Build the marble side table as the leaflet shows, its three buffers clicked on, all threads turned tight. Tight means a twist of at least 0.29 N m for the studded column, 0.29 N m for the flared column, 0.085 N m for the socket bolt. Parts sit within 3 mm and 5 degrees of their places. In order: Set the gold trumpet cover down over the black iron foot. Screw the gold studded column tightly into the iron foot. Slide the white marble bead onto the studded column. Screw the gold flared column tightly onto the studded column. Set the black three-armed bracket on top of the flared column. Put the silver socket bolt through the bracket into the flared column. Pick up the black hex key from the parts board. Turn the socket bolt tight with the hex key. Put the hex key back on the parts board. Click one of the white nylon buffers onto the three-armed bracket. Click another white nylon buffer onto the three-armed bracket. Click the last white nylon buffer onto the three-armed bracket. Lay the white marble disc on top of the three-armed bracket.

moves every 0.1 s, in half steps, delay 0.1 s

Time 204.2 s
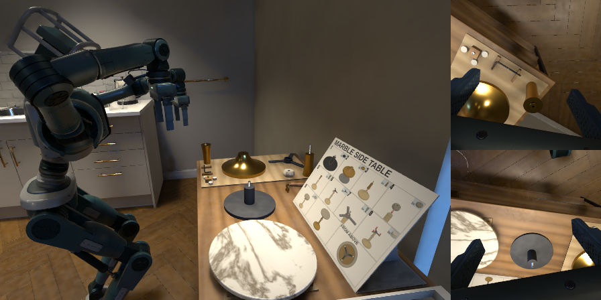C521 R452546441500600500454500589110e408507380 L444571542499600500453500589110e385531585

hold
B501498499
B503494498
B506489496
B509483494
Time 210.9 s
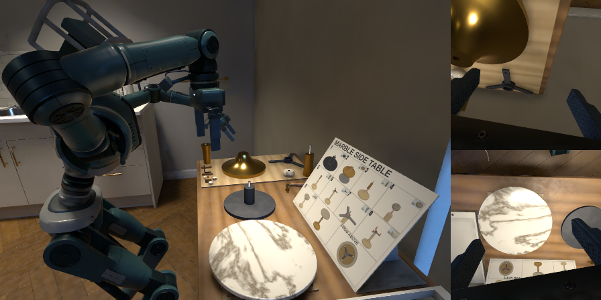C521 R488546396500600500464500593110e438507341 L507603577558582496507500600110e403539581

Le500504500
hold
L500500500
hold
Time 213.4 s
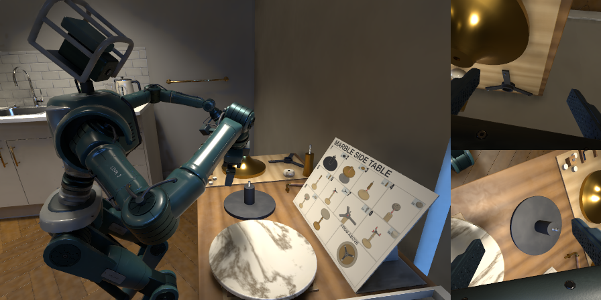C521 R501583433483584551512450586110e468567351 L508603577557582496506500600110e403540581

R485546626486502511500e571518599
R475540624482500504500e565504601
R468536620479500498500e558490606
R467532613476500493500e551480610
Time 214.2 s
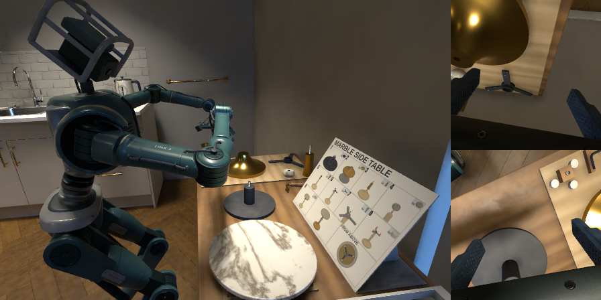C521 R488599482491598519510482598110e491560399 L508603577557582496506500600110e403540581

R482522559481500466500e506444592
R486518549482502462500e497448586
R495512541485502462500e490450582
R501510535488500464500e486452572
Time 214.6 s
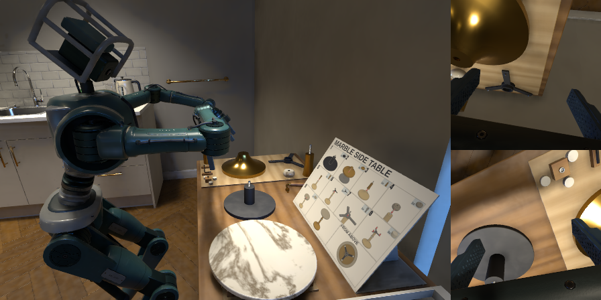C521 R485603493514599505508494599110e491551414 L508603577557582496506500600110e403540581

R505506528491500464500e482452565
R508502523492500466500e481456555
R511498520495500469500e479462548
R511496517498500472500e481466538
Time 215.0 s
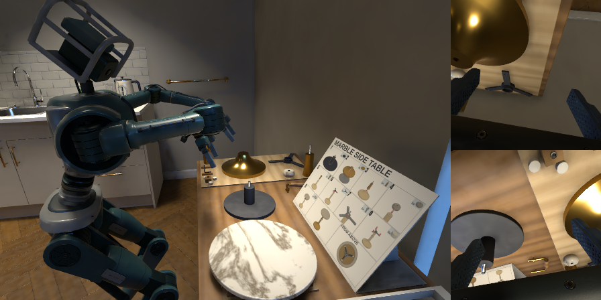C521 R487604500543590497507499600110e486538432 L508603577557582496506500600110e403540581

R511496514498500477500e481472535
R511494511499500482500e485480525
R507496507500498486500e488488520
R504498504500498492500e494492508
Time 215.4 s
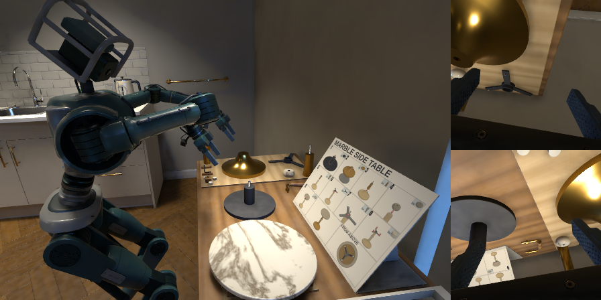C521 R489603502556583497507500600110e483534438 L508603577557582496506500600110e403540581

R501498501499500496500
R500500500
hold
hold
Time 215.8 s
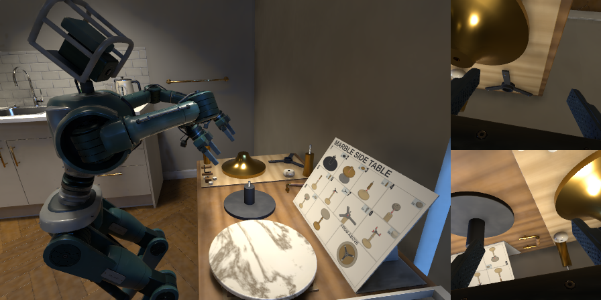C521 R489603503558582496507500600110e482533438 L508603577557582496506500600110e403540581

R511508503500500500460 L508510503500500500460
R524516510500500500460 L517524506500500500460
R542530518501500501460 L530544510500500500460
R556540524501498501460 L539558518500500500460
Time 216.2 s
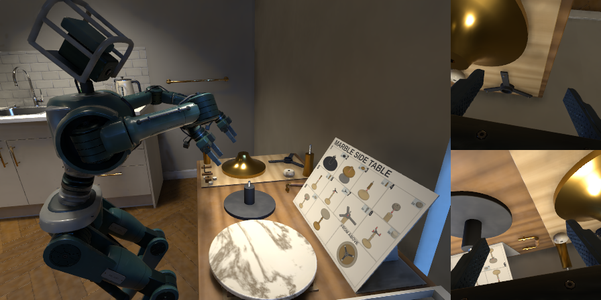C521 R494606505557582496507500600088e482536439 L511608578557582496506500600092e407543579

R569548528500498500460 L546564519500500500460
R572550531500500500460 L545562518500500500460
R569548531500500500460 L532548513501500499460
R562542526501498499460 L520532509501500499460
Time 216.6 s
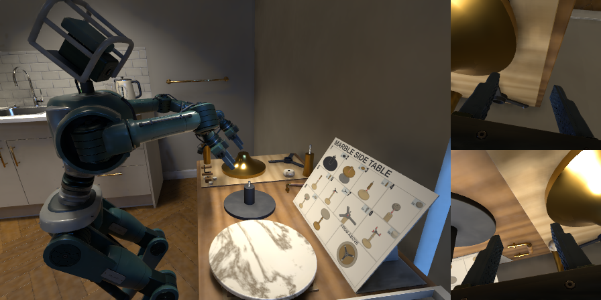C521 R510618511557582496507500600052e481545443 L520621582557582496507500600056e418554573

R546532519501498499460 L510514504501500499460
R529520513500498500460 L503502500500500500460
R513508507500500500466 L499498501500500500462
R503502503
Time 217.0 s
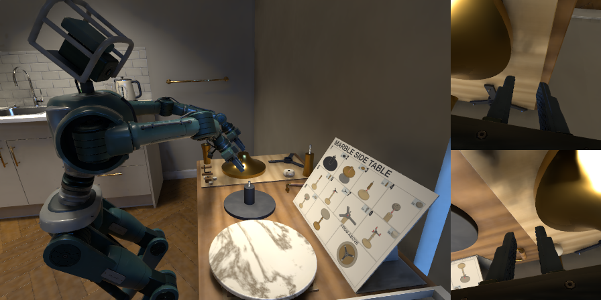C521 R517623513557582496507500600016e479550446 L521623582557582496507500600020e419555572

hold
hold
R499508501 L494508497
R496516501 L486516494e489496508
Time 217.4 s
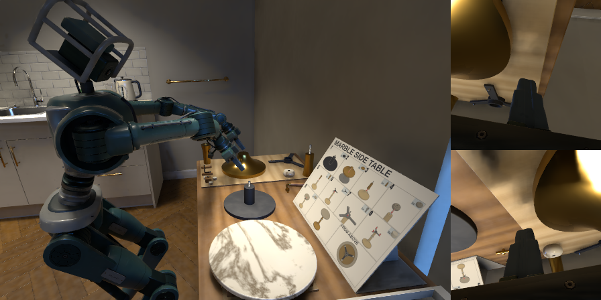C521 R517623513557582496507500600000e479550446 L521623582557582496507500600000e419555572

R494526503 L479524493e486496511
R497530503 L478526491
R499530504 L483530491
R497526506501498499500 L493528493
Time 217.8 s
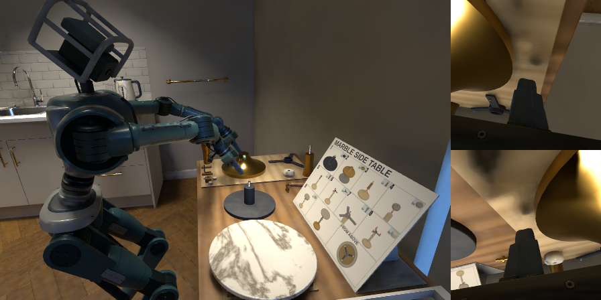C521 R516630514557582496507500600000e477554448 L517629580557582496507500600000e416556574

R500518506 L497522494
R501512504 L500514497
L501506499
hold
